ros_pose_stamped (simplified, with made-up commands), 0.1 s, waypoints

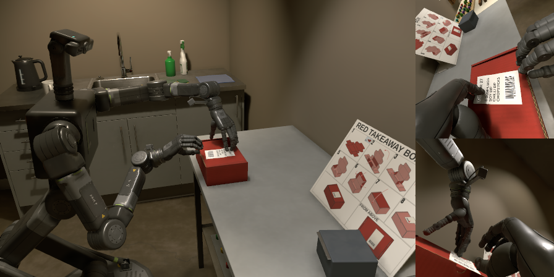R 484 -11 968, 94 7 -35, 35 -6 93, 18, tips 15 30 125, 21 63 125, 4 64 126, -13 63 121, -28 66 109. L 581 56 953, -4 9 -99, -46 88 10, 96, tips 15 12 123, 20 -102 125, 3 -111 124, -13 -106 121, -28 -104 102. Base. Camera 383 -1201 1530, 11 91 -40, 99 -13 -3
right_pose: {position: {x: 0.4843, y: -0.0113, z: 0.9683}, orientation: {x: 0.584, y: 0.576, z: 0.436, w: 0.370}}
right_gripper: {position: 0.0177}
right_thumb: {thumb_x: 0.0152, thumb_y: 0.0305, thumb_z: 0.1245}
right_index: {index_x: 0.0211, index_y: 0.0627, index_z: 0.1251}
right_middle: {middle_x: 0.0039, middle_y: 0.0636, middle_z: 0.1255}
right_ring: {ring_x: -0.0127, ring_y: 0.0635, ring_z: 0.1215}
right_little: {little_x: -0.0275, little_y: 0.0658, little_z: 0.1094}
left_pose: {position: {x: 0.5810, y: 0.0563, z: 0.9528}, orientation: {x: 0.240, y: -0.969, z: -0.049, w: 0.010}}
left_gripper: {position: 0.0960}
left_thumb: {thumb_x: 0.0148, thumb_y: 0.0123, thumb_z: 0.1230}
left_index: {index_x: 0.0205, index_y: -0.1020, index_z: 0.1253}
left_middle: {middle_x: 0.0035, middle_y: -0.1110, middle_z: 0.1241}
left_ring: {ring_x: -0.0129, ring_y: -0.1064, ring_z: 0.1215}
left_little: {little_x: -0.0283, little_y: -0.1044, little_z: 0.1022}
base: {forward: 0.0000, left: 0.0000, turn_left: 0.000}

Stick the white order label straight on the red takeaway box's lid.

right_pose: {position: {x: 0.4845, y: -0.0093, z: 0.9683}, orientation: {x: 0.584, y: 0.576, z: 0.436, w: 0.371}}
right_gripper: {position: 0.0178}
right_thumb: {thumb_x: 0.0153, thumb_y: 0.0308, thumb_z: 0.1245}
right_middle: {middle_x: 0.0039, middle_y: 0.0637, middle_z: 0.1255}
right_ring: {ring_x: -0.0129, ring_y: 0.0634, ring_z: 0.1214}
left_pose: {position: {x: 0.5787, y: 0.0603, z: 0.9453}, orientation: {x: 0.243, y: -0.967, z: -0.069, w: 0.018}}
left_gripper: {position: 0.0879}
left_thumb: {thumb_x: 0.0147, thumb_y: 0.0125, thumb_z: 0.1233}
left_index: {index_x: 0.0206, index_y: -0.1065, index_z: 0.1234}
left_middle: {middle_x: 0.0047, middle_y: -0.0932, middle_z: 0.1274}
left_ring: {ring_x: -0.0128, ring_y: -0.1064, ring_z: 0.1215}
left_little: {little_x: -0.0286, little_y: -0.1048, little_z: 0.1022}
base: {forward: 0.0000, left: 0.0001, turn_left: 0.000}
